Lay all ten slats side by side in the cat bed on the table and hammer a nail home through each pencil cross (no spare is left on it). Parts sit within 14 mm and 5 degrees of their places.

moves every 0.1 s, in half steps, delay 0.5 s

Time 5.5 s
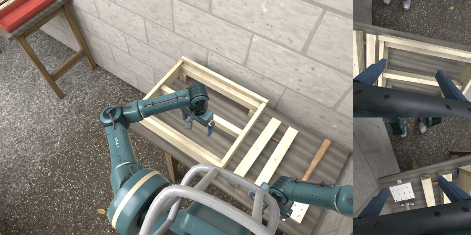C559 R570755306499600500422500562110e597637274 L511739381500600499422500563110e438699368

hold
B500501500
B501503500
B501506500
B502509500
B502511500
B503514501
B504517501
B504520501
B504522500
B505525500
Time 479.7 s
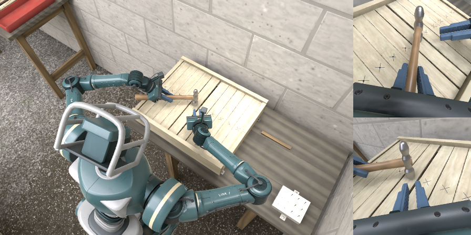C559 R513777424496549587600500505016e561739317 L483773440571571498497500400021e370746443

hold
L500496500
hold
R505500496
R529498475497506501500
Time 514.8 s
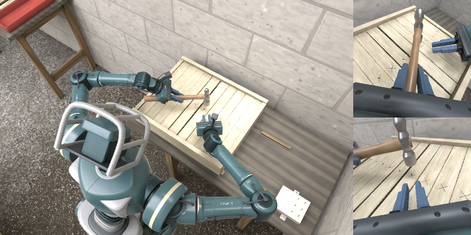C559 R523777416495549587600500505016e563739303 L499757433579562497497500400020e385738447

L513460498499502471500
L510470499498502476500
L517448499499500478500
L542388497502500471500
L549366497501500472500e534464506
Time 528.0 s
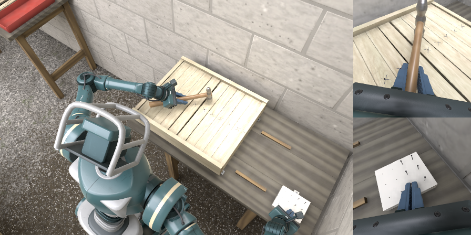C559 R610809312557569544562500421003e533735240 L500775438572567516510513401021e387744447

R457444563503484499500
R446452582504478498500e505504503
R441462586504478498500e513508510
R440466590505478499500e518508513
R439466589505478499500
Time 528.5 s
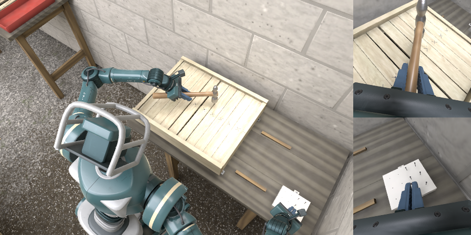C559 R608798315556569546563500423003e530733238 L506767436567574498497500400021e395737448

R439466589505478499500
R440466587505478499500
R440468587505478499500
R439466589505476499500
R439468589504478498500
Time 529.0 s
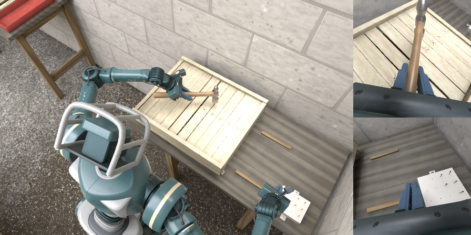C559 R593787338547567558577502437003e534734241 L506767437567574498497500400021e395738448

R439468589504478498500
R437474588505478499500
R435480587504478500500
R434486589504476500500
R433490591505476499500e543496580
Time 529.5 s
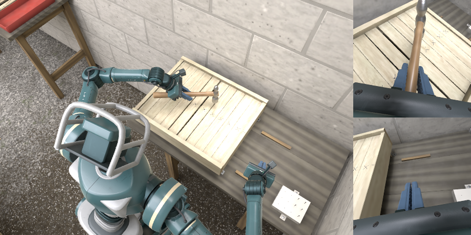C559 R577779361534563569589503454003e544734250 L506767437567574498497500400021e395737448

R433496591505478499500e540496585
R433500588504478498500e534498586
R434504586504478498500e528500589
R433504588505478499500e521500592
R433506588505478499500e515504595
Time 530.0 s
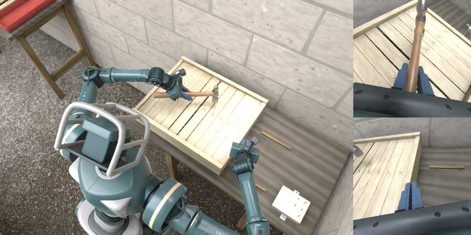C559 R561774385519560577596503473003e555734268 L506767437567574498497500400021e395737448

R435508584505478499500e508504594
R440508576505480499500e502508585
R450512563504482498500
R468522541
R486528519
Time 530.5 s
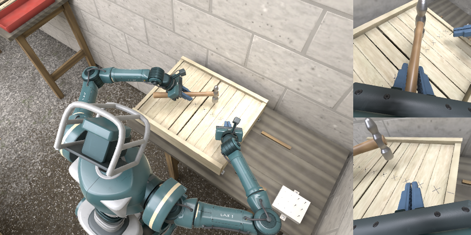C559 R543775409504557582600503493003e562734293 L506767437567574498497500400021e395737448

R495522504
hold
hold
hold
hold
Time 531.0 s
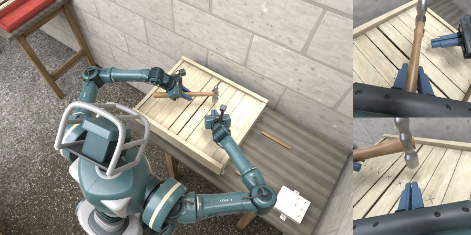C559 R532780424495555584600501505003e562737309 L506767437567574498497500400021e395737448

hold
R501506498
R499512497
R499514497
R498512499
R500510500
R500510500
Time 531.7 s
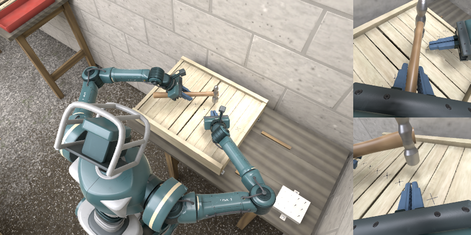C559 R532781424495555584600501505003e562738309 L506767437567574498497500400021e395737448

R502514501
R501518503
R501518503497500501508
R499514502497500501497
R500510500
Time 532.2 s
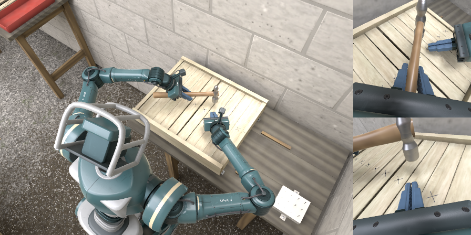C559 R532783423495554584600501505003e562741308 L506767437567574498497500400021e395737448

hold
hold
hold
hold
L501492463519500500500
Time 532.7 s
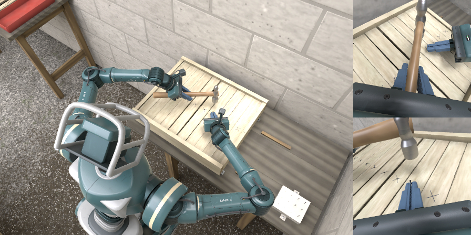C559 R532785424495554584600502505001e562742309 L506767437567574498497500400021e395737448

L503484429538500500500
L510466438529502499500
L507466476511502497500
L485532502
L463602503e455546501
L471576501e471532498
L500494504496500500500
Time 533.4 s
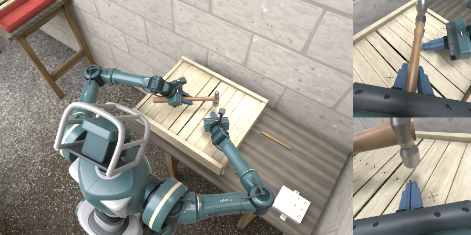C559 R532785424495554584600502505000e562742309 L506764427566574511497518402021e401733447

L517458534479502504500
L522458567464500502500
R501510498497500501500 L517464557473498495500
hold
L502494501499500497500
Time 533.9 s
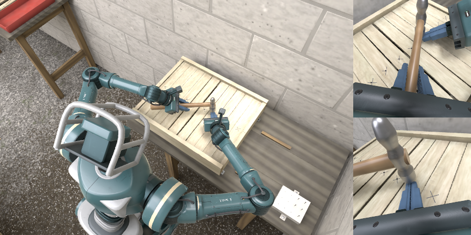C559 R532785424495554584600501505000e562741309 L503773427567574511497517402021e396737448

L500496500499500497500
hold
L501498494505500496500
L503494464521500496500
L503484437535500496500
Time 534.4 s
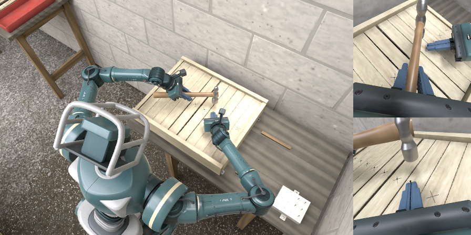C559 R532785424494554584600502506000e562741309 L506768436565576498496500400021e396736448

L509462447528502496500
L508460479
L486530501
L463604503
L471580501
